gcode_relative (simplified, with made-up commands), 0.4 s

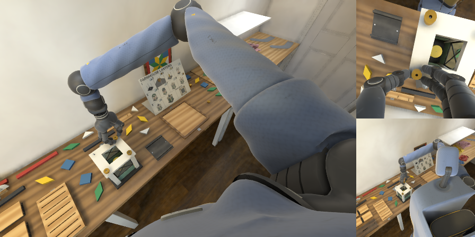R 672 102 208, 0 0 -100, -53 85 0, 26, tips 0 -25 176, 15 23 178, -15 24 178. Base. Camera 129 -34 899, 58 -26 -77, -40 -91 0

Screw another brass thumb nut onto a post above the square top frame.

G91 G1 X1.4 Y1.9 Z0.0 A0.1 B0.0 C43.0 S26.2
